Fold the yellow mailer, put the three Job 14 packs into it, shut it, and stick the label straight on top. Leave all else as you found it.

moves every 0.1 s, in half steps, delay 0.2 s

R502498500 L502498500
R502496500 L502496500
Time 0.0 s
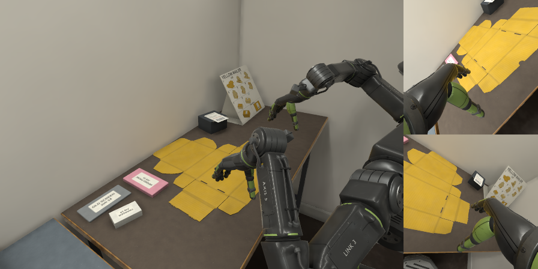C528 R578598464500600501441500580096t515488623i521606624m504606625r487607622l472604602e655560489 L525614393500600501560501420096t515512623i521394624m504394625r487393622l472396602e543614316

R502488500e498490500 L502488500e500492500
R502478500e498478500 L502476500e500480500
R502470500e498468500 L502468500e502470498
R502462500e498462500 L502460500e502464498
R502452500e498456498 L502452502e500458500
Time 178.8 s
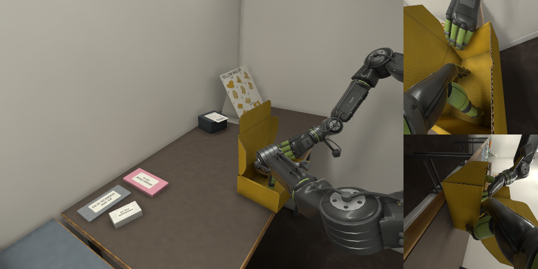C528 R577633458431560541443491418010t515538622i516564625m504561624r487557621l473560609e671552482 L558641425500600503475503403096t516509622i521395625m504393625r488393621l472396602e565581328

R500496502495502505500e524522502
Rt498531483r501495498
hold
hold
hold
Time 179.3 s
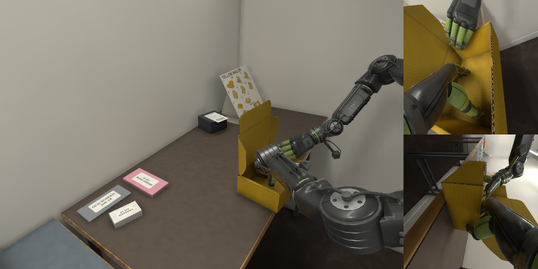C528 R577633458430559539444487418010t514538622i516564625m504562624r487558621l473560609e675557483 L558641425500600503475503403096t516509622i521395625m504394625r488393621l472396602e565581328

hold
hold
Lt500499501
hold
hold
Lt500499500m500508502
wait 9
Lm500507502
Rt499530484m500489495
hold
hold
hold
hold
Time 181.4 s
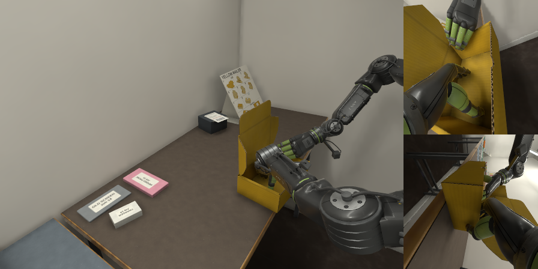C528 R577634458430559539444488418010t514538622i516564625m503562624r487558621l473560609e675557483 L558641425500600503475503403096t516509623i521395625m504394625r488393621l472396602e565581328

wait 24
Lm499506503
Rt500530484m501490496r500494497
hold
Lt500499500
hold
Lm500506501
hold
hold
hold
hold
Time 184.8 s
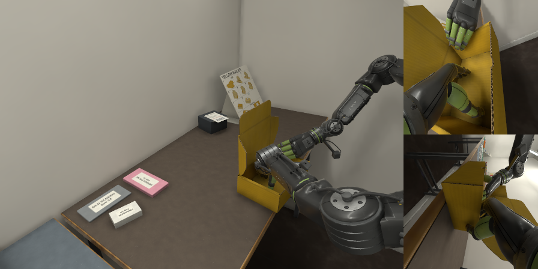C528 R577634458430560539444488418010t514538622i515564625m503562624r486558621l473560609e675557483 L558641424501600503475503403096t516509622i521395625m504393625r488393621l472396602e565581328

R500494502498502500500t499528486r501495498 Lm500507502
R496498501496502489500t499514494i503486496m501495498r501498499
R494504499492504478500t500499500i500501500m500501500r500501500e482482499
R493508495491504472500t500498500i499503500m500503500r500503500l500503500
R491514492489504470500t500497500i499504500m500505500r499505500l500505500
R491514492489504470500t501492501i501506500m500507501r500510500l500511500
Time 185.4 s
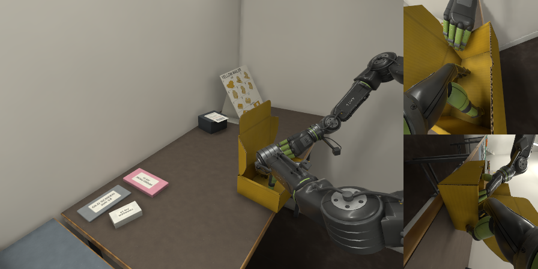C528 R577634457439570537441491420015t513535623i515566625m502563624r486559621l473561609e671552482 L558641424500600503475503403096t515509622i521395625m504393625r488393621l472396602e565581328

R494510491491504470500t502491501i503505500m501506501r501509501
R494506491493504472500t503491502i505504500m501502501
R495506495494504477500t502493501i505502499m501500500e456470482
R498506498493504481500t501498500i504500499
R498502498496502489500t500501500i504499500
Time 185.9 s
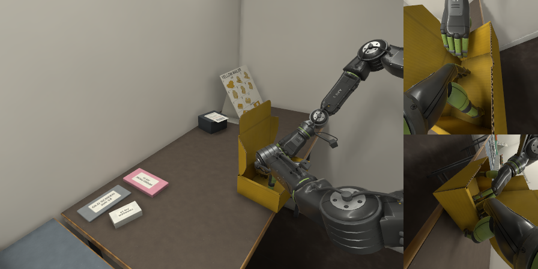C528 R576639455463587532437501423035t515522625i520575625m503570625r487569621l473572609e657541478 L558641425501600503475503403096t516509622i521395625m504393625r488393621l472396602e565581328

Ri503498500m501499500
Ri502498500
Ri501497500
hold
Ri500497500
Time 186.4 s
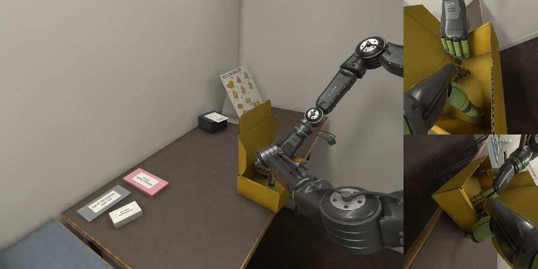C528 R576639455466589531436502423033t515524624i524574625m504569625r487569621l473572609e654539477 L558641425500600503475503403096t516509622i521395625m504394625r488393621l472396602e565581328

R503498496e504508503
Ri498497500
Ri499497500
Ri499497500
Ri498497500 Lt499499500
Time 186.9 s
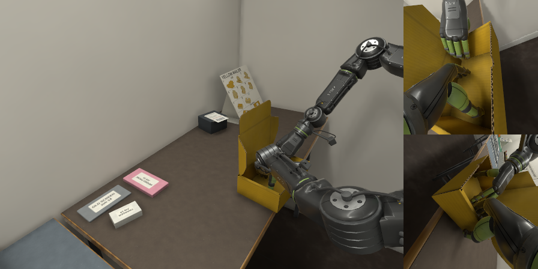C528 R576639455466589531436502423032t515524625i522572626m504569625r487569621l473572609e655540477 L558641424500600503475503403096t516509622i521395625m504393625r488393621l472396602e565581328

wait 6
Ri500498499
Rt500505500i500497499m500495500r500495500l500495500
R502498500502500502500i500498500
R504498503501498504500t500505500i500499500m500495500r500495500l500495500
R504498503501498506500t500509498i500495499m500498499
R504498501503498507500t502525491i500486496m500494497
R504496501503498507500t504537482i499479493m500489495
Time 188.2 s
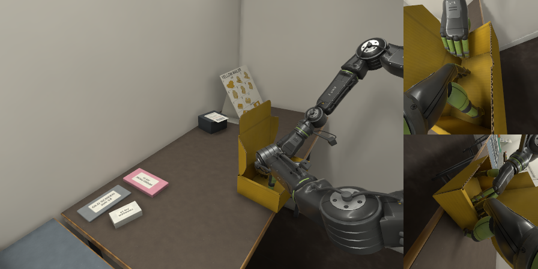C528 R577639455463587531437501422025t515528625i521570625m504566626r487564622l472566610e657542478 L558641425501600503475503403096t516509622i521395625m504393625r488393621l472396602e565581328

R502496500501498506500t504537481i499479493m500488495
R502496498501498506500t504537481i499477492m500486494r500498500l500498500
R500494498503498507500l500497500
R501494496501498506500i500480493m501488495r500497500l500496500
R499492494501496506500t504530484m501490497r500497500l500496500
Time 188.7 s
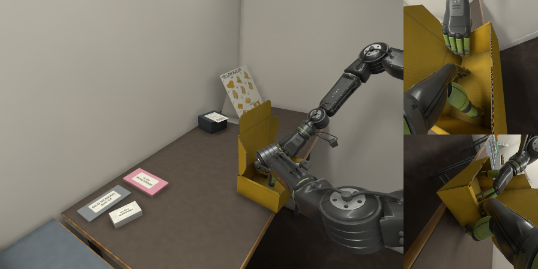C528 R578639457458585532438499422009t515537622i520562623m504561623r487563622l472565610e663546480 L558641425500600503475503403096t516509622i521395625m504394625r488393621l472396602e565581328

R501492494501498506500i500484494r500497500
R501492494503498507500i499483494m500488496r500497500l500498500 Lm500505503
R501492496503498507500t503531483i499482493m500487495r500497500l500498500
R501492496501498506500
R502492498501498508500t504533482i500481492m501486494r501493497l500497500 Lm500504502
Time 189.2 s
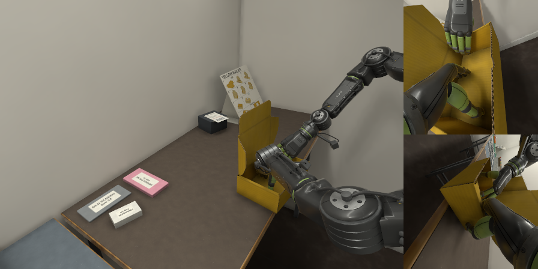C528 R578639457452581533440497420003t516541622i519559624m504558624r487559622l472560610e667550481 L558641425500600503475503403096t516509622i521395625m504395626r488393621l472396602e565581327

R502492500501498506500
R502492500501498504500i501480492m501485493r501493497
Rl501497499
Lm500504501
R502494498
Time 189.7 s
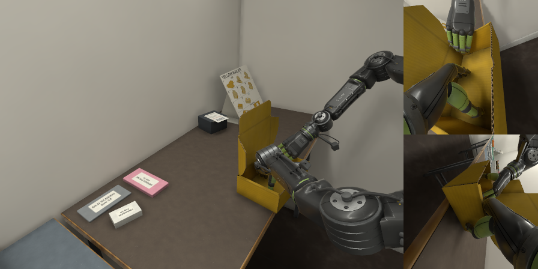C528 R578638457448579532442495419003t516541622i521559624m504558625r487558622l472558610e670553482 L558641424501600504475504403096t516509622i521395625m504394626r488393621l472396602e565581327

hold
Rt501534480 Lm499503501
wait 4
Rt500534481m502486492
Lm499503502
hold
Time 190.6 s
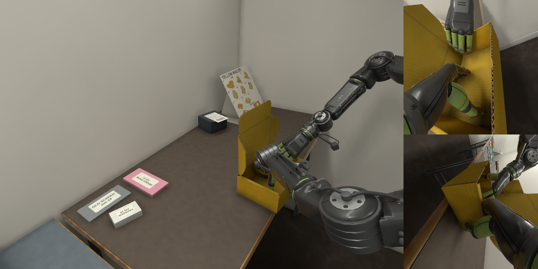C528 R578638457448579532442495419003t518540623i523558624m503557625r487557621l473557609e670553482 L558641424501600503475503403096t515508622i521395625m504394625r488393621l472396602e565581328

hold
R504496499500502500500
hold
Lm499502502
hold
Rt499533482l501498499 Lt501500500
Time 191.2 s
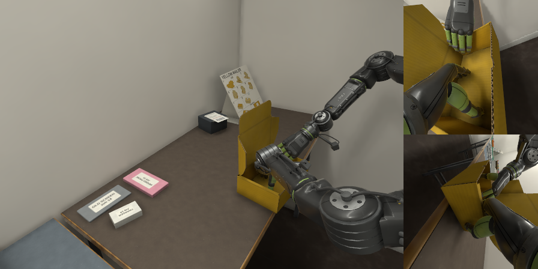C528 R578638457449579533441495419003t518540623i524558624m506557625r487557621l473557609e670553482 L558641424501600503475503403096t516508622i521395625m504394625r488393621l472396602e565581328

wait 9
Rt498533482i496480491r501493497l501499499
Lm499501501
hold
R502494500i503482492l501500500
R502498500t497527486i503486494m500489494r501494497l500501500
R500504500t495521491i503489496m499491496r501495498
R502514498t494516494i501491497r501496498l499501500
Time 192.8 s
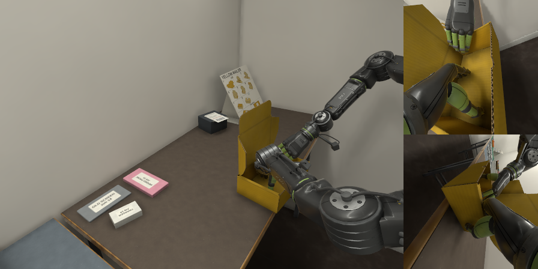C528 R578638457449579533442495419003t517540623i519558624m505557625r488557621l474558609e670553482 L558641424501600503475503403096t516508622i521395625m504394625r488393621l472396602e565581328

R502520498t495513494i501493497m500491495r500497498l499501500
R502526500t496512496i500494498r500497499
R502530502t499511496i500495498m501492496r500498499 Lm500502502
R502530502t502511497i500496499m500494498r500499500l500501501 Lt502500501
Rt506515495m500498500
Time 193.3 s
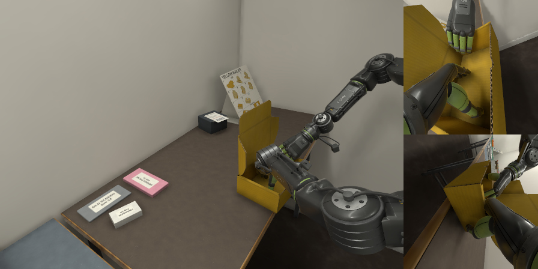C528 R578640456448579533441495419005t511537623i521558624m505556624r488556621l473559608e670556482 L558641424500600503475503403096t515508622i521395625m503393625r488393621l472396602e565581328

Rt506514495 Lt502500500
Ri500497499l500499500
Rt505513496 Lm501503501
hold
Rl500499500 Lt502500500m501504501
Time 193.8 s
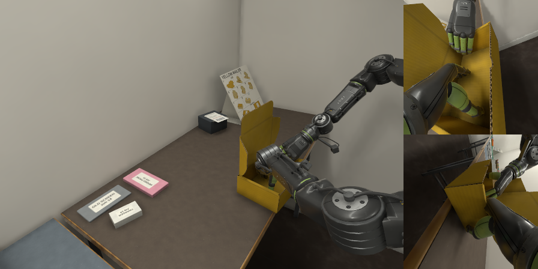C528 R578641456449579533441495420005t511537623i521557624m505557625r488556621l472559609e670556482 L558641424500600503475503403096t516508622i521395625m503392625r488393621l472396602e565581328

hold
hold
R504524503
Lm501505502
hold
hold
hold
Lm501506502
hold
hold
hold
hold
Lm501507502
hold
hold
hold
hold
Lm501508502
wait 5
Lm501508502
Lm501509502
R504524503
Rt504510497i500498499m500498499r500499500l500499500
R504526503t501504499i500499500m500499500r500499500
R504528503t500499500i500501500m500501500r500501500l500501500
R504528503t500497500i500503500m500503500r500503500l500504500
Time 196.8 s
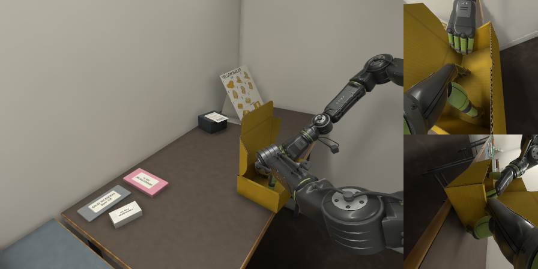C528 R577641456449580533440495420006t512536624i521558624m505557625r488556621l472558609e669556482 L558641424500600503475503403096t516509622i521395625m504393625r488393621l472396602e565581328

Rt500496500i500506500m500506500r500506500l500506500
R505516505t502492500i500508501m500509500r500510500l500508500
R505508505t503492500l500508500 Lm501510502
R505500505t503495501m500505501r500506501l500506500
R506492503503498505500i500502501
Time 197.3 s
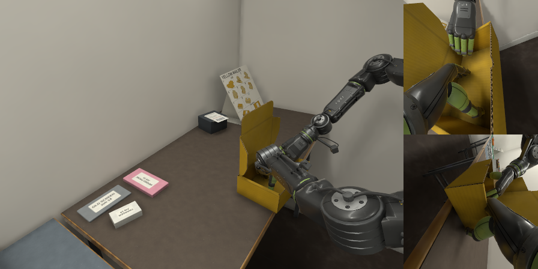C528 R577641456450580533440495420022t513528624i521565625m504565625r488565621l472566609e669555482 L558641424500600503475503403096t517509622i521395625m504393625r488393621l472396602e565581328

R504486501510498512500 Lt500499500
R505480497519500520500i500501500
R503474494522500524500
R501472494522500522500
R501482496514500515500 Lt499499501m500508503
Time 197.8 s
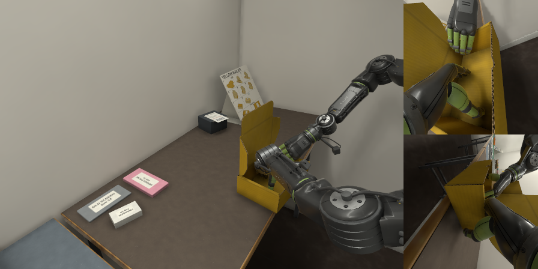C528 R578636457441569541441497419026t514526625i521567625m504567626r488568622l472569609e674558482 L558641425500600503475503403096t517509622i521395625m505395625r488393621l472396602e565581328

hold
Lm500507503
Lt499499500
hold
Lm500506502
Lt499499500
hold
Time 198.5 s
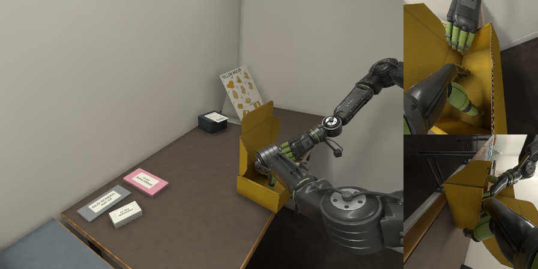C528 R578634457436562545441498419026t514526625i521567625m504567626r488568622l472569609e677559482 L558641425501600504475504403096t517509622i521395625m504395626r488393621l472396602e565581328

Lm500506501
Lm500505501
Lt498499500
hold
hold
hold
Lm500505502
hold
hold
Lm499504502
Lt498499500
hold
hold
Lt498499500m500504502
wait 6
Lm500503502
hold
hold
Lt497499500
Re506510499
Re518522499
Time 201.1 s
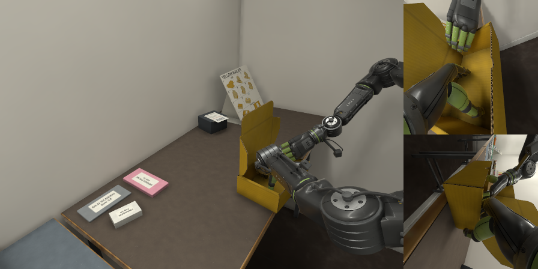C528 R578634457436562545441498419026t514526625i521567625m504567626r488568622l472569609e677559482 L558641424501600503476503403096t516509622i521395625m504394625r488393621l472396602e565581328

Re525530498
Re523532496
Re519534493
R500500500e519532493
Re517530493
